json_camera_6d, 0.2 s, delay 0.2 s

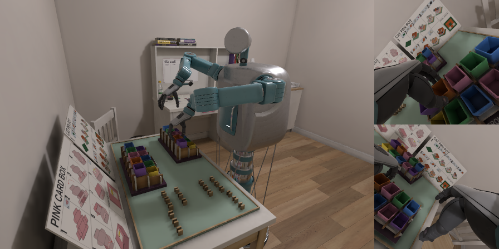R -107 -109 1214, -2 93 36, -89 15 -43, 90, tips 15 -6 124, 24 100 126, 7 99 126. L -54 64 1074, -2 93 36, 90 -15 41, 41, tips 15 -16 124, 25 -73 126, 7 -72 126. Base. Camera 564, 2 -93 -37
{"right": {"position": [-0.107, -0.109, 1.214], "rotation": [0.454, 0.333, -0.827, -0.891, 0.148, -0.429], "gripper": 0.090, "thumb": [0.015, -0.006, 0.124], "index": [0.024, 0.100, 0.126], "middle": [0.007, 0.099, 0.126]}, "left": {"position": [-0.054, 0.064, 1.074], "rotation": [-0.437, -0.332, 0.836, 0.899, -0.145, 0.413], "gripper": 0.041, "thumb": [0.015, -0.016, 0.124], "index": [0.025, -0.073, 0.126], "middle": [0.007, -0.072, 0.126]}, "base": [0.000, 0.000, 0.000]}

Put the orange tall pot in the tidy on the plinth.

{"right": {"position": [-0.107, -0.109, 1.214], "rotation": [0.454, 0.333, -0.827, -0.891, 0.149, -0.429], "gripper": 0.090, "thumb": [0.015, -0.006, 0.124], "index": [0.024, 0.100, 0.125], "middle": [0.007, 0.099, 0.126]}, "left": {"position": [-0.052, 0.047, 1.064], "rotation": [-0.438, -0.331, 0.836, 0.899, -0.146, 0.413], "gripper": 0.052, "thumb": [0.015, -0.010, 0.124], "index": [0.025, -0.080, 0.126], "middle": [0.007, -0.080, 0.126]}, "base": [0.000, 0.000, 0.000]}
